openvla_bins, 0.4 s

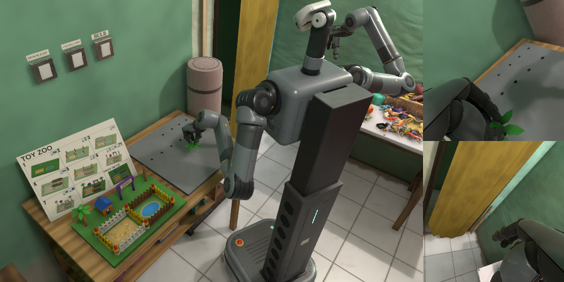R 598 -447 1544, -2 77 64, -9 -64 76, 96, tips 17 -13 122, 29 106 123, 6 107 125, -18 107 121. L -86 -1 1476, -3 77 64, 71 47 -52, 7, tips 17 -35 123, 24 -58 124, 6 -60 124, -14 -43 56. Base. Camera 1107, 3 -77 -64

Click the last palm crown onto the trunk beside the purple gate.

128 128 128 128 128 128 255 128 128 128 128 128 128 128 128 128 128 128 128 63 152 97 130 90 99 0 128 126 126 128 130 127 128 130 127 128 128 128 128 128 128
